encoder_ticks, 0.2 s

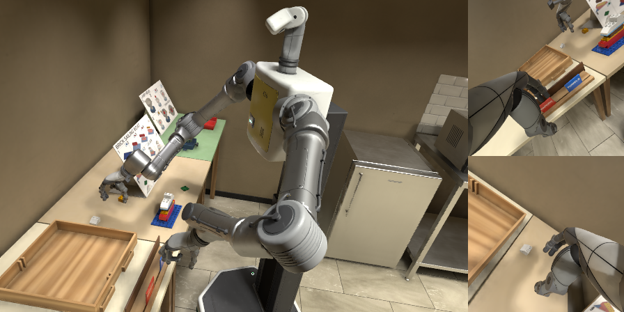R joints 32 30 -60 89 6 -79 91, 643 -190 113, -1 -1 -100, 88 -47 0, 68, tips 12 8 134, 25 93 135, 7 93 135, -11 43 71. L joints 46 71 -85 125 -162 41 -113, 422 237 163, 0 0 -100, -88 48 0, 58, tips 12 -14 134, 25 -87 136, 6 -88 135, -11 -44 71. Torso joints 928. Base. Camera 533 930 951, -29 -83 -48, -95 28 11
2414,2392,1367,3058,2114,1145,3086,68,12,8,134,25,93,135,7,93,135,-11,43,71,2574,2861,1083,3470,210,2515,762,58,12,-14,134,25,-87,136,6,-88,135,-11,-44,71,928,0,0,2048

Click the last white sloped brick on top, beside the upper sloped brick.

2454,2350,1357,2916,2121,1232,3087,68,11,9,134,25,93,135,7,93,135,-11,43,71,2573,2861,1083,3469,209,2515,763,58,12,-13,134,25,-87,136,6,-88,136,-11,-44,70,929,0,0,2048
